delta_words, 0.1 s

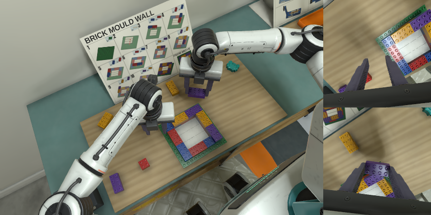R 85 719 402, 0 100 0, 98 0 -18, 62. L -66 717 251, 1 100 0, 100 -1 6, 45. Base. Camera 834, -6 90 43, 100 6 0

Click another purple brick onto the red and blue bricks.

R left 21 up 3 near 25 cw 10 close 10 L left 50 down 3 away 10 cw 7 B500500500
